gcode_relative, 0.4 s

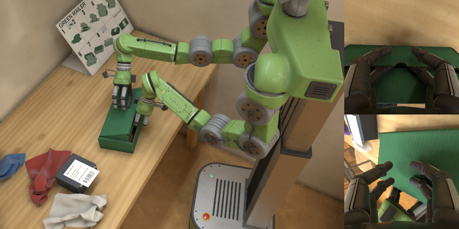R 586 11 961, -5 62 -79, -4 -79 -61, 31, tips 19 -23 147, 18 23 146, -18 23 147, -18 -23 147. L 504 11 885, 20 1 -98, -1 100 1, 34, tips 18 25 147, 18 -25 146, -18 -26 146, -18 25 147. Base. Camera 232 900 2113, 10 -61 -79, -98 -19 2

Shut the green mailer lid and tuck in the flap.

T1 G91 G1 X-2.3 Y0.7 Z-0.9 A0.0 B0.0 C0.0 S30.8
T1 M100 (middle) 0.0 1.3 0.1
T2 G91 G1 X-1.7 Y0.3 Z6.5
